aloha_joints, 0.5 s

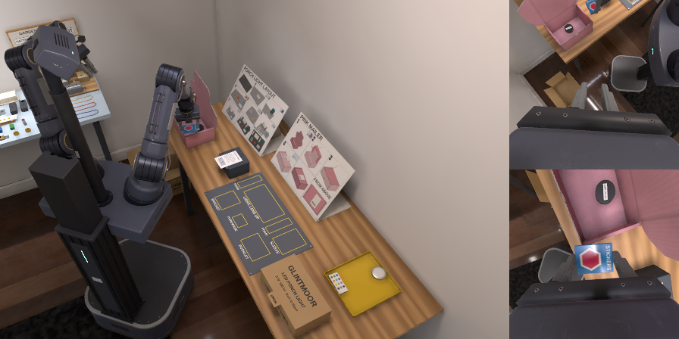R joints -18 41 -15 100 -13 34 -14, 516 -144 157, 15 6 -99, 49 -87 2, 69. L joints 10 20 -8 73 14 90 -108, 484 303 391, 1 -53 -85, -100 -1 0, 26. Torso joints 572. Base. Camera -836 -889 1485, 65 20 -73, 30 -95 1
[0.181, 0.351, -0.145, 1.275, 0.252, 1.572, -1.893, 0.24, -0.317, 0.707, -0.269, 1.752, -0.226, 0.587, -0.240, 0.63, 0.572, 0.000, 0.000, 0.000]

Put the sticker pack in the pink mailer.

[0.178, 0.339, -0.145, 1.287, 0.250, 1.569, -1.893, 0.24, -0.317, 0.696, -0.270, 1.764, -0.227, 0.581, -0.241, 0.54, 0.572, 0.002, 0.006, 0.013]
